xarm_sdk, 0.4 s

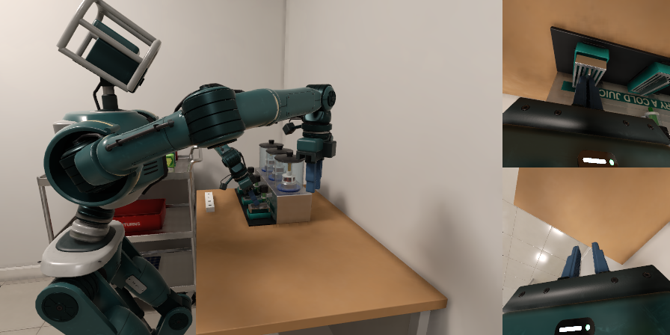R 538 -206 284, 0 0 -100, 69 72 0, 22. L 474 244 71, 47 0 -88, -2 100 -1, 3. Base. Camera 284 -850 504, 15 96 -25, 99 -15 0
right.set_servo_cartesian([538.2, -206.0, 283.8, 180.0, 0.1, 136.4])
right.set_gripper_position(172)
left.set_servo_cartesian([473.8, 244.4, 70.8, -179.2, 27.9, -178.5])
left.set_gripper_position(21)
base.move(0.0, 0.0, 0.0)

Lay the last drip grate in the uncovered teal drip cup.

right.set_servo_cartesian([538.4, -206.0, 283.7, 180.0, 0.1, 136.4])
left.set_servo_cartesian([472.9, 244.4, 64.4, -179.2, 27.9, -178.0])
left.set_gripper_position(3)
base.move(0.0, -0.1, 0.0)
